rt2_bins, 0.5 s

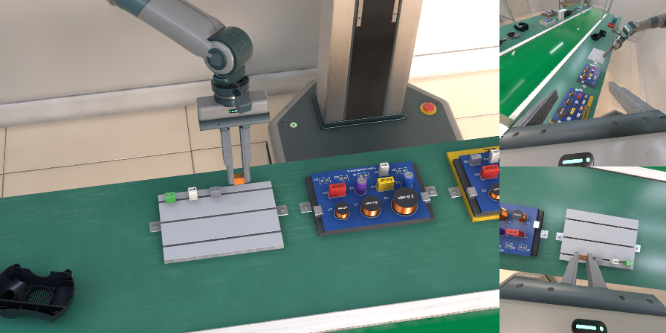R 516 -432 62, 33 0 -94, 0 -100 0, 19. L 547 189 312, 19 -79 -58, -86 -42 29, 128. Base. Camera 1511 -536 1306, -63 8 -77, 15 99 -2

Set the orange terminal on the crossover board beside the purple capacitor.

0 129 213 140 128 128 128 255 128 128 128 128 128 128 0 128 128 128
